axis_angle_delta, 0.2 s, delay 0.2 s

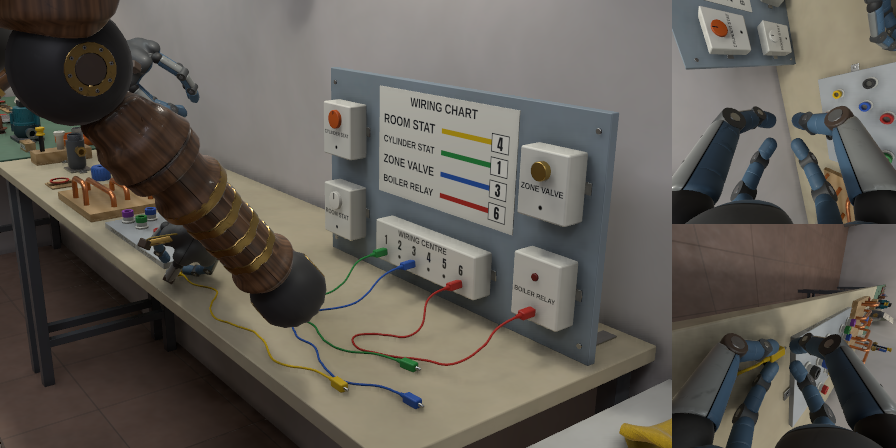R 466 429 29, 0 75 -66, 71 46 53, 29, tips 0 -23 178, 24 0 179, 0 25 179, -25 0 179. L 564 552 349, 72 -23 -65, -65 -53 -54, 38, tips 0 29 179, 29 0 179, 0 -28 179, -29 0 179. Base. Camera -176 -1100 632, 54 78 -30, 82 -57 -1

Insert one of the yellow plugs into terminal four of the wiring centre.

right position: 0.0 -0.3 -0.3; gripper: 2.2; thumb: 0.0 0.2 -0.1; index: -0.7 0.0 -0.2; middle: 0.0 -0.6 -0.2; ring: 0.6 -0.1 -0.2
left position: 0.0 0.0 0.0; gripper: 3.8; thumb: 0.0 0.0 -0.1; index: 0.0 0.0 0.0; middle: 0.0 0.0 0.0; ring: 0.0 0.0 0.0
base: 0.0 0.0 0.0
